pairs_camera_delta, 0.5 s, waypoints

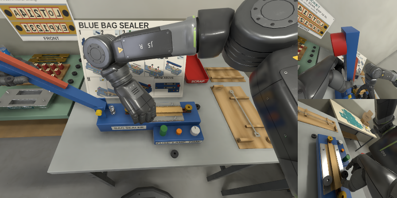R -20 54 420, -2 63 77, 76 51 -40, 18, tips 15 24 124, 16 70 125, 7 43 74, -10 41 65, -21 39 59. L -293 -63 309, 98 9 17, 4 77 -64, 16, tips 15 -25 124, 15 -66 126, 6 -45 62, -10 -43 55, -22 -41 51. Base. Head -4 40. Camera 445, 2 -64 -77

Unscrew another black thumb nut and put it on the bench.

R: position x=+1 y=+1 z=+0 rotation rx=-1.2 ry=+44.1 rz=+53.8 grip=-1 thumb thumb_x=+0 thumb_y=-1 thumb_z=+0 index index_x=+0 index_y=+0 index_z=+0 middle middle_x=+0 middle_y=+0 middle_z=+0 ring ring_x=+0 ring_y=-1 ring_z=+1 little little_x=+0 little_y=+0 little_z=-1 | L: position x=+1 y=+0 z=+0 rotation rx=-0.1 ry=+0.0 rz=+0.0 grip=-15 thumb thumb_x=+2 thumb_y=-15 thumb_z=-3 index index_x=+2 index_y=+16 index_z=-4 middle middle_x=+0 middle_y=+0 middle_z=+0 ring ring_x=+0 ring_y=+0 ring_z=+0 little little_x=+0 little_y=+0 little_z=+0 | base forward=+0 left=+0 turn_left=+0.0
